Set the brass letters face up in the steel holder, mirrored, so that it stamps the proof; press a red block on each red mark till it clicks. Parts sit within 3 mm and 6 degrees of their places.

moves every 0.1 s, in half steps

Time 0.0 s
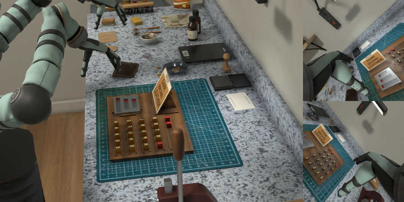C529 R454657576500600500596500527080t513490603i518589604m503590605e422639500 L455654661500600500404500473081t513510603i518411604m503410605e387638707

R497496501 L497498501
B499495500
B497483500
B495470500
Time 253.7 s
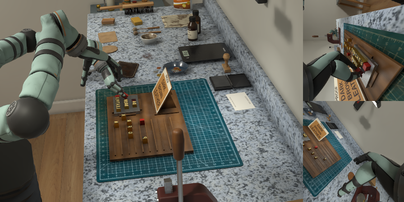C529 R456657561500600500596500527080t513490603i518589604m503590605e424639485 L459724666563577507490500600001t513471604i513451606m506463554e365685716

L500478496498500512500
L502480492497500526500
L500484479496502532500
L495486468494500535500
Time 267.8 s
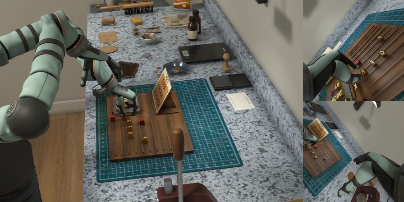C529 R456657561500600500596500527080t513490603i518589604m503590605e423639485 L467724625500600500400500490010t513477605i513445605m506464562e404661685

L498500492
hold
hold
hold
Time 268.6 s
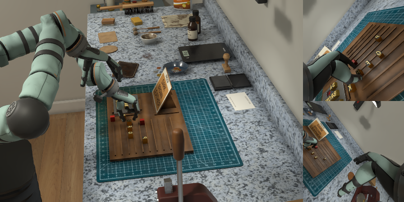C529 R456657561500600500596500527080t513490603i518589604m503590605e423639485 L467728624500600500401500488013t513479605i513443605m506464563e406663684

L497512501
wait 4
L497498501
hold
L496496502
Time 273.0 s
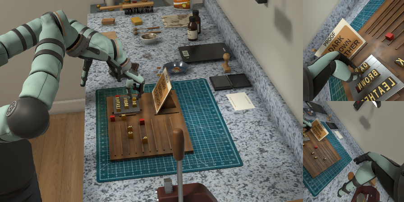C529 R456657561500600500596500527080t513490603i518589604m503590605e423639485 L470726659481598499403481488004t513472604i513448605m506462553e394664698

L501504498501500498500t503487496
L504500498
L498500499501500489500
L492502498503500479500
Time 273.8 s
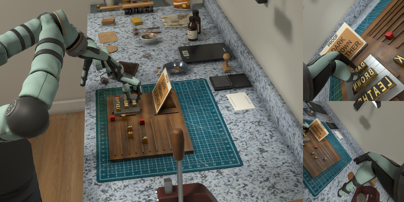C529 R456657562500600500596500527080t513490603i518589604m503590605e423639485 L470728658502600501401502488004t514472604i513449605m506463553e390666702

hold
L499498497500500500500t501490497i501509497
Lt500497499i500503499
Lt500501500i500499500
Lt501501500
Lt501502500i501498500
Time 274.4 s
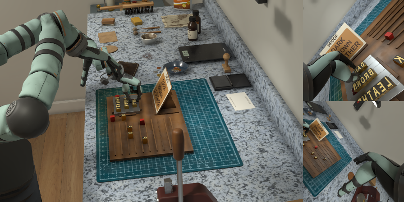C529 R456657561500600500596500527080t513490603i518589604m503590605e423639485 L470728658502600501401502488006t513473604i513447605m506463553e390666702

Lt501502500
hold
hold
L496496500t501502500i500501500
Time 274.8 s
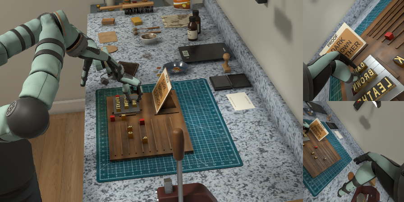C529 R456657561500600500596500527080t513490603i518589604m503590605e423639485 L470728658501600501401502488007t513474604i514446605m506462553e390666702

L496486500
L497476498t501503500
L496472491t501501500
L491474479t500501500m500501502
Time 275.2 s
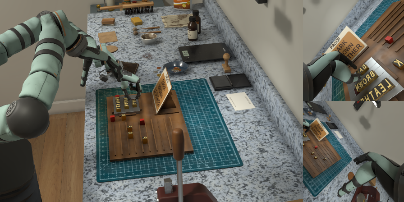C529 R456657561500600500596500527080t513490603i518589604m503590605e423639485 L469724657502600501401502488009t514476604i514447605m506463553e390664702

L482484455500502500500t499501500i499499500m500500505
L477492439499502502500m500500505
L484494452499502502500i499498500m500500505
L489496471m500502504
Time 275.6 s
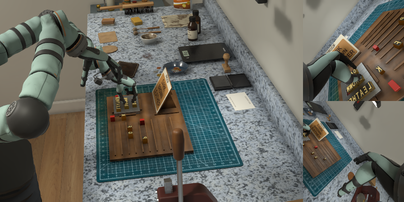C529 R456657561500600500596500527080t513490603i518589604m503590605e423639485 L466722646501600501401501489010t513477604i513445605m506463558e393662699

L484500459499502502500m500501503
L476504441m500500503
L478502446
L486502464500502500500
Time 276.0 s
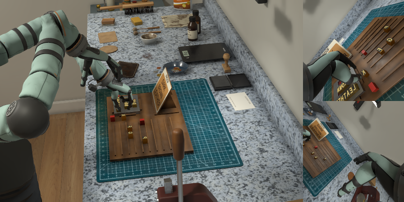C529 R456657561500600500596500527080t513490603i518589604m503590605e423639485 L462723636500600500401500490010t513477604i513444605m506464562e397662695

L494500483
L496498495
hold
hold
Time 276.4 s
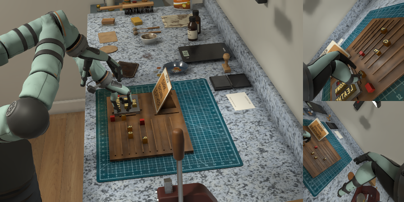C529 R456657561500600500596500527080t513490603i518589604m503590605e423639485 L461724635500600500400500490010t513477604i513444605m506464562e398662694

L497514501500494500500t500502500i500498500
L496526500500490500500
L496522500
L497512501
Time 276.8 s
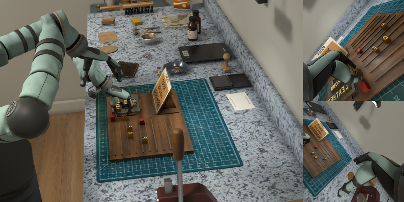C529 R456657561500600500596500527080t513490603i518589604m503590605e423639485 L461728634500600500401500486013t513479604i513443605m506464562e399664693

L497504501
L497500501
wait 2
Lt500498500i500502500
Lt500496500i500504500
Lt500496500
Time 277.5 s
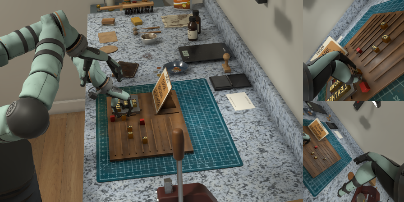C529 R456657561500600500596500527080t513490603i518589604m503590605e423639485 L461729634500600500401500486011t513477604i513444605m506464562e399665693

Lt500496500i500504500
Li500504500
Lt499497500i500504500
Lt500497500i500499500
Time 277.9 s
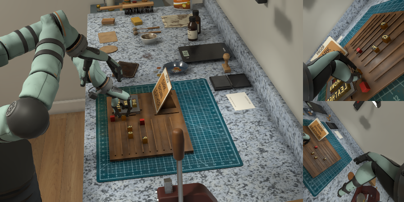C529 R456657561500600500596500527080t513490603i518589604m503590605e423639485 L461729634500600500401500486006t513474604i513448605m506464562e399665693

Lt500497499i501504499
Lt501492497i502509497m500500498
Lt501488496i502514495m500500497
L497494501
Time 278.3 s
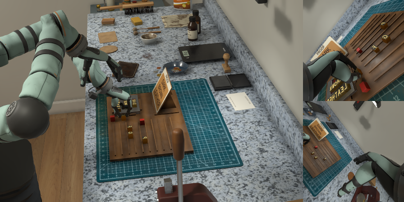C529 R456657561500600500596500527080t513490603i518589604m503590605e423639485 L461729635500600500401500486004t513473604i513449605m506464560e399665693

L497482501m500500497
L499468502
L501462510498500503500m500500497
L504464521498502508500i502511496
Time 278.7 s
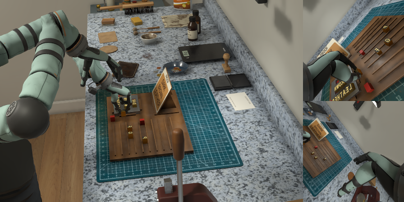C529 R456657561500600500596500527080t513490603i518589604m503590605e423639485 L461724635499600500401499486004t513473604i513449605m506463557e398662693

L514476545499502511500
L520486566499502513500m500500497
L519494564498504515500
L517498556498504515500
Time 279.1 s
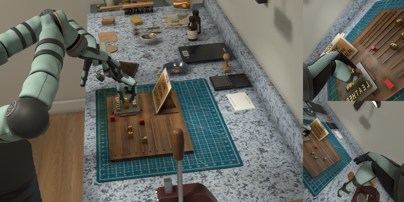C529 R456657561500600500596500527080t513490603i518589604m503590605e423639485 L465721647489599499401489489004t513473604i513449605m506463554e394661697

L518500561498502515500
L520500566499502513500t502488496m500499499
L515500555e498506503
L509502537e495502504
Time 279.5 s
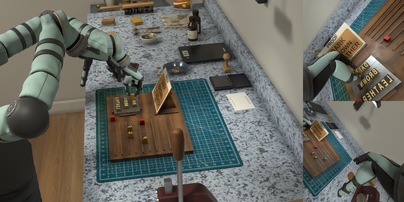C529 R456657561500600500596500527080t513490603i518589604m503590605e423639485 L469722660479598498403479490004t513473604i513449605m506463553e393662699

L502500517500500500500
L498496503
L498496499
hold
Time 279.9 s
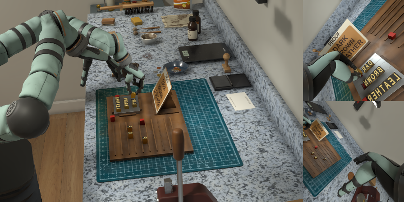C529 R456657561500600500596500527080t513490603i518589604m503590605e423639485 L470722662479598498403479490004t513473604i513449605m506462553e393662699

L498500499
L498510499502500501500
L498520499
L497518501
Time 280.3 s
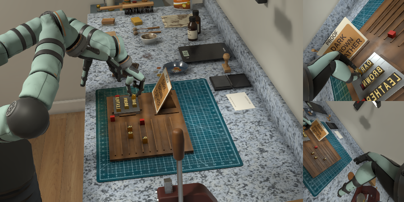C529 R456657561500600500596500527080t513490603i518589604m503590605e423639485 L470725662479598499403479490004t513473604i513449605m506462553e394664699

L497510501
L501504498
L504500498501498498500
L499500497503498490500
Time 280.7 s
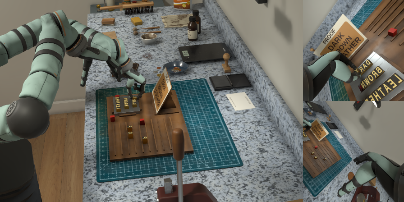C529 R456657561500600500596500527080t513490603i518589604m503590605e423639485 L471727662479598499403479490004t513473604i513449605m506462553e394665698

L492502498503500479500
L489506499504500472500
L490506497503500474500
L492502498501502482500
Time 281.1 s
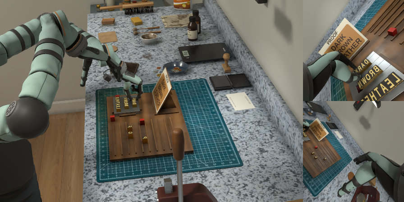C529 R455657561500600500596500527080t513490603i518589604m503590605e423639485 L470728661497600502401497489004t513473604i513450605m506462553e390666702

hold
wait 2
L498500499t501491498i501508498
Lt500497499i500503499
Lt500501500i500499500
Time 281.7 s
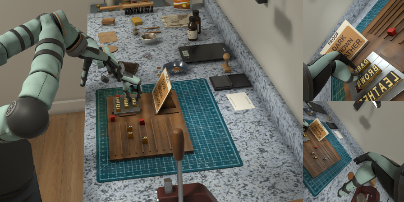C529 R455657561500600500596500527080t513490603i518589604m503590605e423639485 L470728661500600502401500490005t513473604i513449605m506462553e389667703

Lt500501500i500499500
L498498499t500501500i500499500
L498486499
L497474498
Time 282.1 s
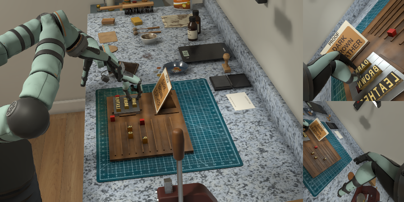C529 R456657561500600500596500527080t513490603i518589604m503590605e423639485 L470727661499600501401500490008t513475604i513447605m506462553e389666703

L493470492
L485474482m500500502
L472482461t500501500i500499500m500501504
L460490441i500498500m500501503
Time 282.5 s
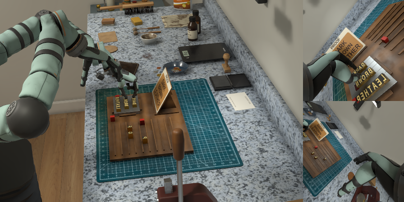C529 R456657561500600500596500527080t513490603i518589604m503590605e423639485 L465723655500600502401500490007t513475604i513447605m506463555e388663703

L454494430497500501500t500502500m499501506
L451498428m499500504
L453500429i500499500
L454502435m500500502
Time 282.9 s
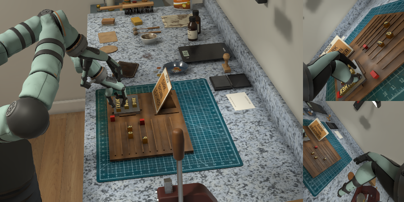C529 R456657561500600500596500527080t513490603i518589604m503590605e423639485 L455723640500600500401500490010t513477604i513445605m505464560e392662700

L466504451m500500502
L478502469e515496486
L489500487m500500502e508492491
Le501496498
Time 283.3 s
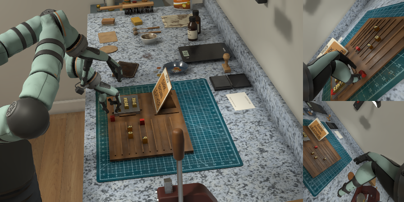C529 R456657561500600500596500527080t513490603i518589604m503590605e423639485 L451724634500600500401500490010t513477604i513445605m505464562e395661696

hold
L496498500
hold
L498500499t500502500i500498500
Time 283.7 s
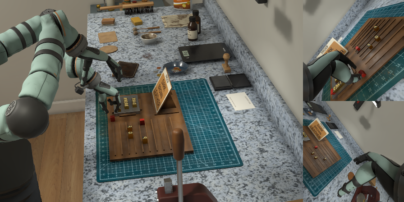C529 R456657561500600500596500527080t513490603i518589604m503590605e423639485 L451724634499600500401499490010t513477604i513445605m505464562e395660696

L498514499498496499500
L497528498498490499500
L497524498
L498512499
